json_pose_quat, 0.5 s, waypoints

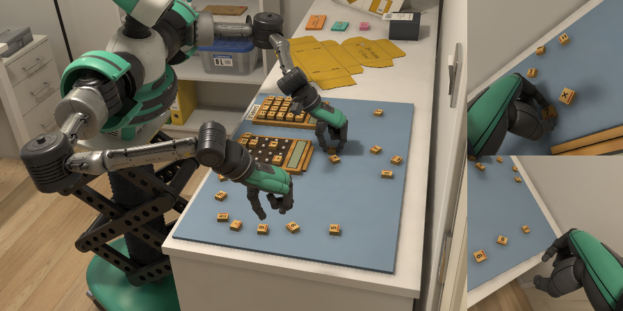R 550 -396 152, 1 0 -100, 83 55 1, 15, tips 14 26 125, 15 68 125, 7 44 74, -10 40 66, -21 39 59. L 594 50 24, 0 1 -100, -99 -13 0, 7, tips 15 -30 124, 15 -61 125, 6 -44 72, -10 -40 63, -21 -39 57. Base. Camera 803 -1206 844, -31 78 -55, 95 31 -9
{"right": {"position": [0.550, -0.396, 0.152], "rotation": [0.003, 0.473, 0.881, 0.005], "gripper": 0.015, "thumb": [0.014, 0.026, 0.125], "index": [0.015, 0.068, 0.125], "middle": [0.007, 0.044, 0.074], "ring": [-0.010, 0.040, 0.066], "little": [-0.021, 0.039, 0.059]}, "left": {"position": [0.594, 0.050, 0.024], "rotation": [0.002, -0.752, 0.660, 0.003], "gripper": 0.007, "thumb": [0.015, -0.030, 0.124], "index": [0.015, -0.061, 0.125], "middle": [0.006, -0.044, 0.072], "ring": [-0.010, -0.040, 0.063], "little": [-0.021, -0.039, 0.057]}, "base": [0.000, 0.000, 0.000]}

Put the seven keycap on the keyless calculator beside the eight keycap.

{"right": {"thumb": [0.015, 0.027, 0.125], "index": [0.015, 0.068, 0.126], "middle": [0.006, 0.044, 0.074], "ring": [-0.010, 0.040, 0.065], "little": [-0.021, 0.039, 0.060]}, "left": {"position": [0.568, 0.050, 0.059], "rotation": [-0.002, -0.742, 0.670, 0.007], "gripper": 0.000, "thumb": [0.016, -0.044, 0.120], "index": [0.017, -0.049, 0.121], "middle": [0.007, -0.044, 0.067], "ring": [-0.010, -0.041, 0.058], "little": [-0.021, -0.040, 0.053]}}
